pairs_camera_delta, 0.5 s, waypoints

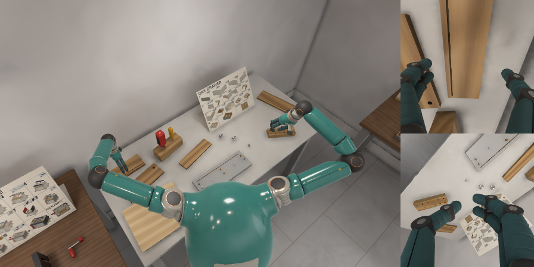R 401 -26 1344, -24 37 90, -97 -13 -21, 17, tips 0 -18 146, 12 17 146, -12 16 147. L -477 178 1522, 1 60 80, -62 -62 48, 112, tips 0 65 146, 12 -64 147, -12 -63 147. Base. Camera 1403, -2 -60 -80

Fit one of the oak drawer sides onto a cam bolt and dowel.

R: position x=+0 y=+0 z=+0 grip=+1 thumb thumb_x=+0 thumb_y=+0 thumb_z=+0 index index_x=+0 index_y=+0 index_z=+0 middle middle_x=+0 middle_y=+0 middle_z=+0 | L: position x=+1 y=+20 z=+21 rotation rx=+0.0 ry=-0.1 rz=-0.1 grip=-3 thumb thumb_x=+0 thumb_y=-2 thumb_z=+0 index index_x=+0 index_y=+1 index_z=+0 middle middle_x=+0 middle_y=+1 middle_z=+0 | base forward=+0 left=+0 turn_left=+0.0
